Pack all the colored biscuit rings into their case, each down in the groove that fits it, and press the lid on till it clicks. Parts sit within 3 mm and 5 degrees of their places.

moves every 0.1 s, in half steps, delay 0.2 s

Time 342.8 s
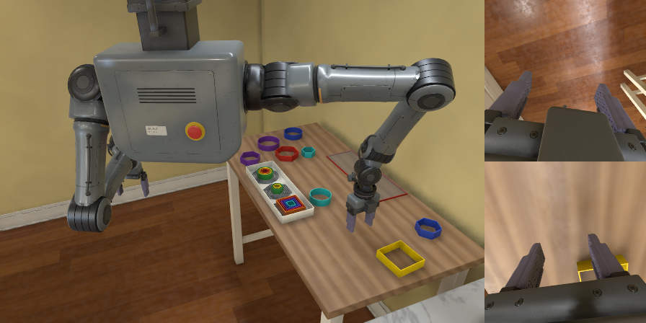C531 R588706479500600500592500539064e600572445 L384698530500600500599500487094e386651442

R576514431500498500500
R571516433
R557514447501498498500
R540510464
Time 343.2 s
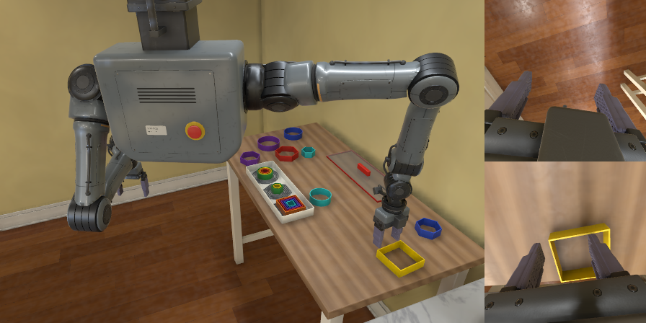C531 R605709464500600500591500541064e598568441 L384698530500600500599500487094e386651442

R520506482
hold
R500500500
hold
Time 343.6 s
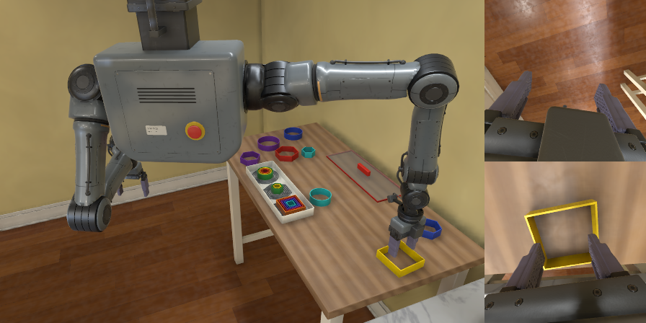C531 R613711457500600500591500541064e599568442 L384698530500600500599500487094e386651442

R500500500
R500510500
R499522502
R499524502
R500520500500500500514
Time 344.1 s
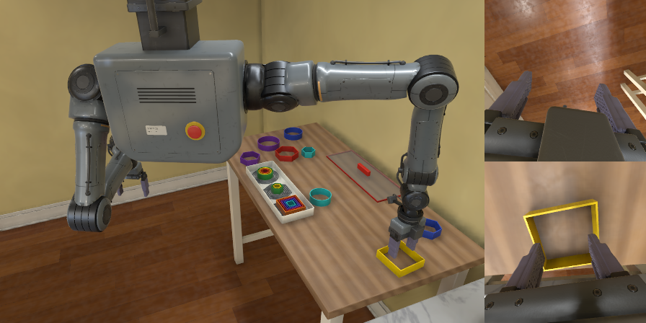C531 R613713457500600500591500541064e599569442 L384698530500600500599500487094e386651442

R502512501
hold
hold
hold
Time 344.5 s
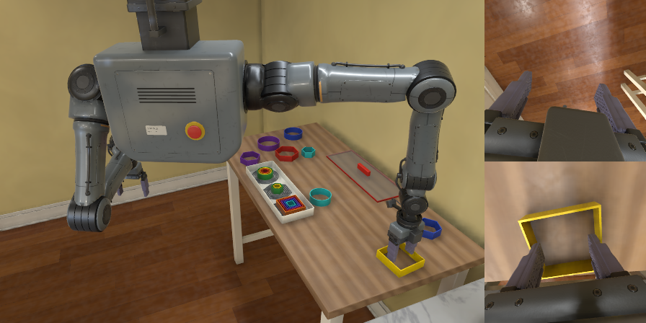C531 R613716457500600500591500541069e600573445 L384698530500600500599500487094e386651442

hold
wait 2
R500474500
R497444501e485458456
R493422508
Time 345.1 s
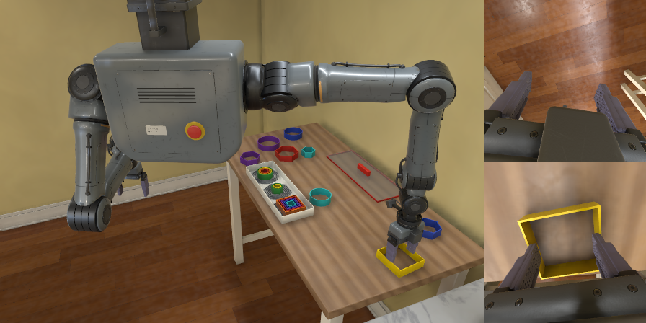C531 R613716457500600500591500541075e600573445 L384698530500600500599500487094e386651442

R477418521
R451446543499502502500
R430480565
R417498575500502500500
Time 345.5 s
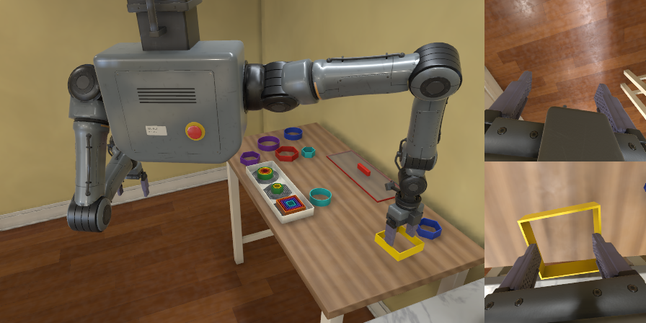C531 R609699460501600500591499541075e595561435 L384698530500600500599500487094e386651442

R417504575500504500500e513530522
R420504574e514538525
R420502574500502500500
R420502574500502500500
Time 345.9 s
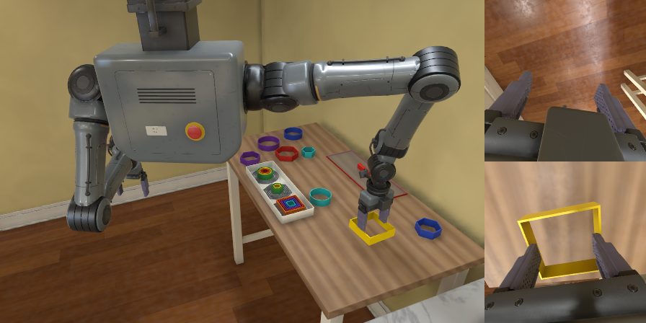C531 R591699477500600500592500539075e597563438 L384698530500600500599500487094e386651442

R420504574
R420504574500504500500
R420504574
R420504574502502501500
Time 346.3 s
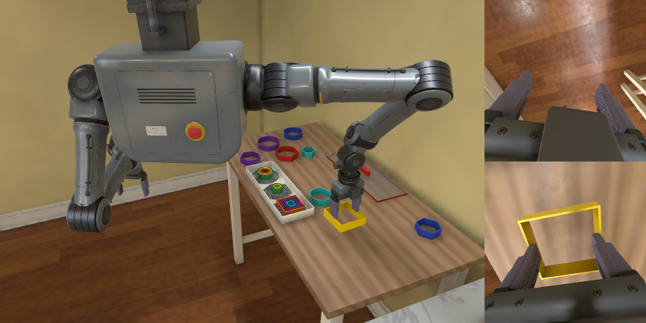C531 R573699493501600500593500538075e600573448 L384698530500600500599500487094e386651442

R420504574501502503500
R421508572499504502500
R420512574
R421514572e472554607
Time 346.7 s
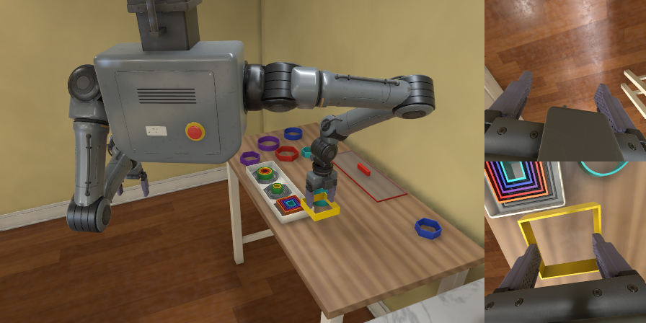C531 R555700509500600500594500535075e601587465 L384698530500600500599500487094e386651442

R424516569500502500500
R442514557
R458510537
R480506518
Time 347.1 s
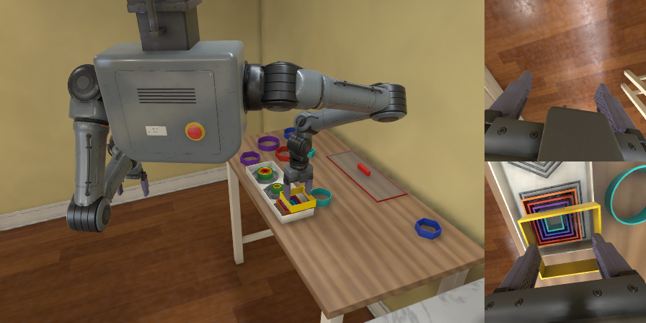C531 R538704525500600500594500534075e595599488 L384698531500600500599500487094e386651442

R495502507
hold
hold
R501516498
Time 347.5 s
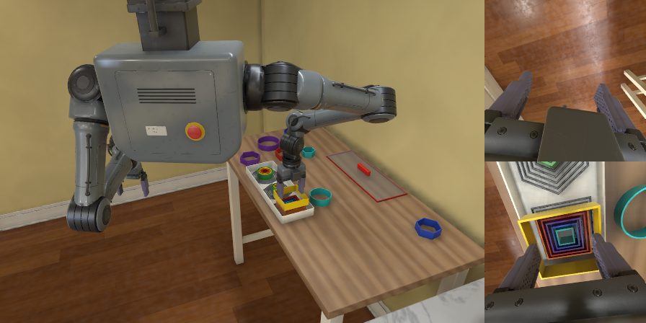C531 R534705529500600500594500534075e591603495 L384698530500600500599500487094e386651442

R501532498
R501534498
R502530501
R500524500
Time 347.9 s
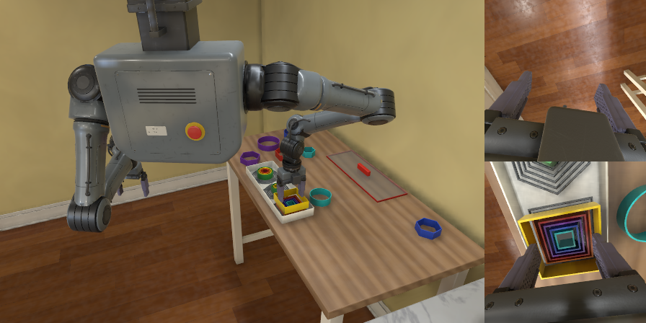C531 R534709528500600500594500534075e591605495 L384698530500600500599500487094e386651442

R500518500
R500510500
hold
hold
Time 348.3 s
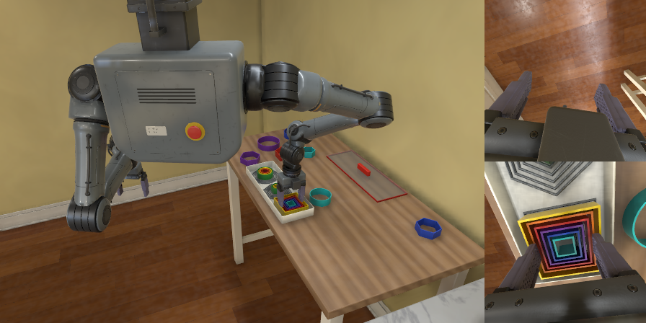C531 R534714529500600500594500534075e590607495 L384698530500600500599500487094e386651442

R500500500500502500493
hold
hold
hold
hold
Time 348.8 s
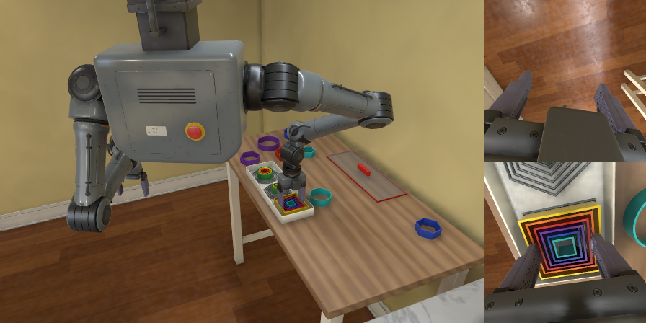C531 R534714529500600500594500533075e590607495 L384698530500600500599500487094e386651442

hold
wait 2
R502478501
R509460504
R537462516
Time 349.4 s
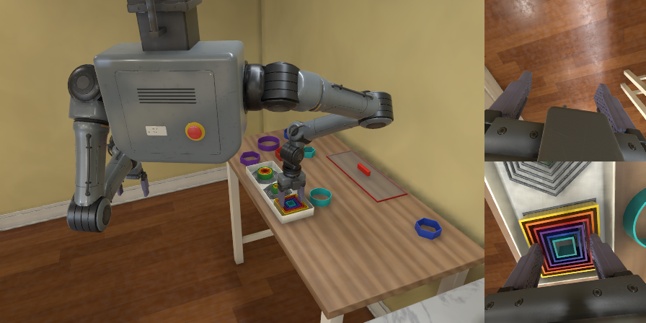C531 R534714529500600500594500533068e590607495 L384698530500600500599500487094e386651442

R560474528500500500526
R577494534
R583512536
R583518536
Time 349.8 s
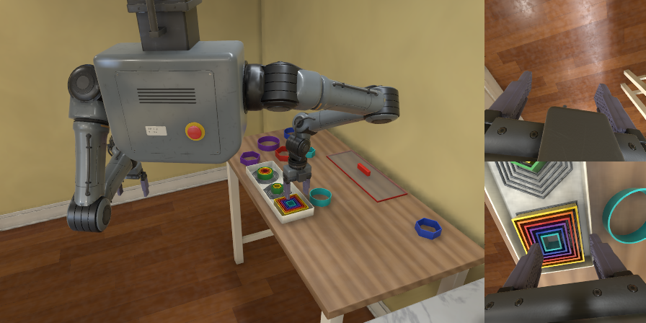C531 R541707532500600500594500533068e593602492 L384698530500600500599500487094e386651442

R579516535
R562512528
R542508518
R520504510
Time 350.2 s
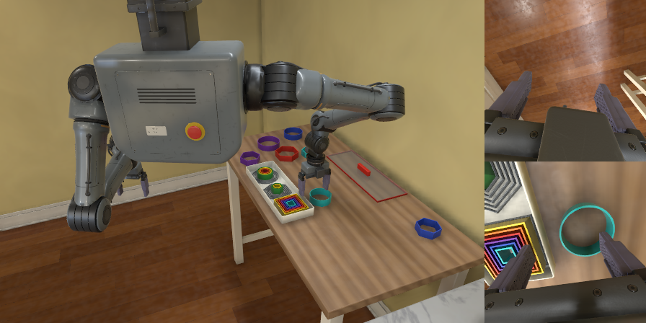C531 R560710540500600500594500533094e595599489 L384698530500600500599500487094e386651442

R507502503
hold
hold
R500516500
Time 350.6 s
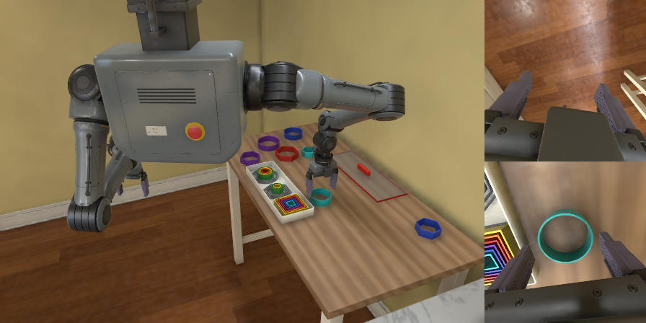C531 R565711543500600500594500533094e595599489 L384698530500600500599500487094e386651442

R500530500
R498534499
R498530499
R502520501
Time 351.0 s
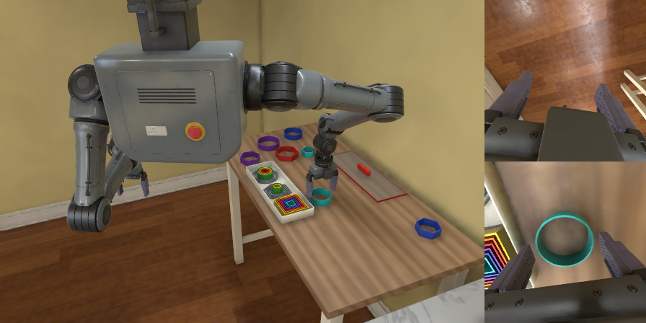C531 R566714543500600500594500533094e594601490 L384698530500600500599500487094e386651442

R500512500498498499488
R500508500
R500504500500500500500
hold
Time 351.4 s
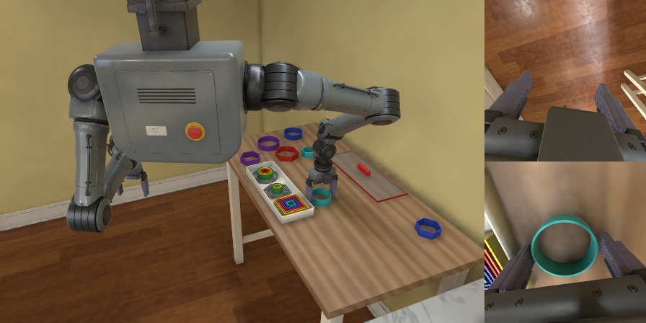C531 R566719543500600500594500533094e593603492 L384698530500600500599500487094e386651442

hold
hold
hold
hold
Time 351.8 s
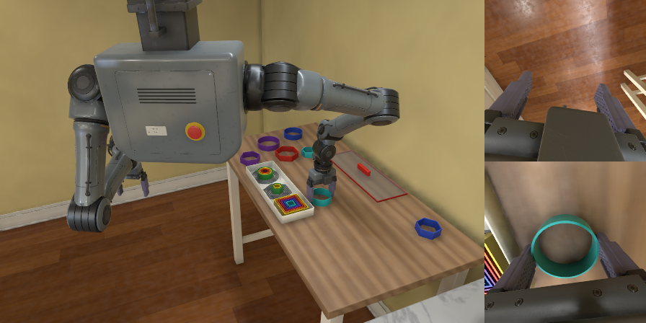C531 R566720543500600500594500533085e593604492 L384698530500600500599500487094e386651442

R500474500e508480497
R497444501
R491420512
R477416521
R449444544
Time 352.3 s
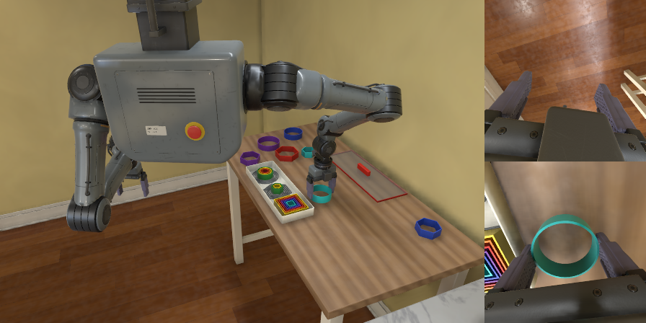C531 R565714543500600500594500533085e594600491 L384698530500600500599500487094e386651442

R428482564
R415500575
R415504575
R418506573
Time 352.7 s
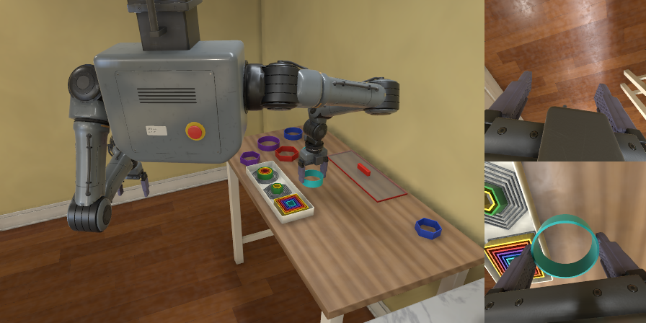C531 R555702552500600500594500533085e592599498 L384698530500600500599500487094e386651442

R419508572
R418510573
R418512573
R421514572
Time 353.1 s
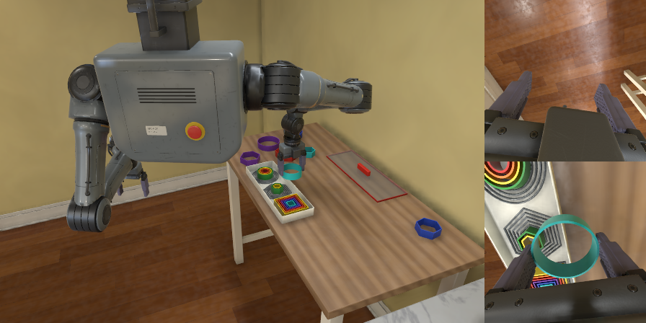C531 R536703568500600499594500533085e578605516 L384698530500600500599500487094e386651442

R425518567
R439516553
R455510538
R479504520
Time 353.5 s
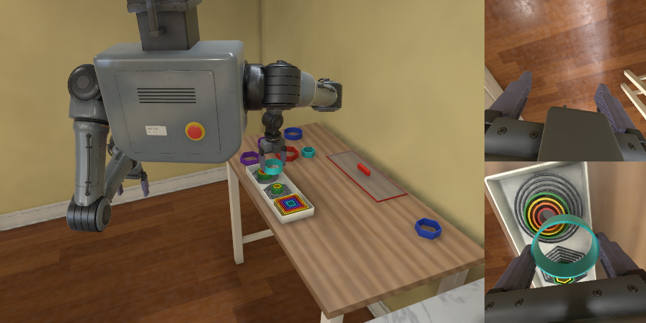C531 R519706584500600499594500533085e559608531 L384698530500600500599500487094e386651442

R493502506
hold
hold
R500518500
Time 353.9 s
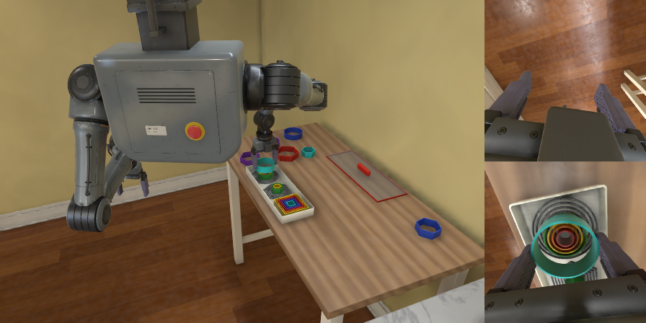C531 R512708589500600500594500533085e551609535 L384698530500600500599500487094e386651442

R500536500
R499540497
R501536498
R502530501
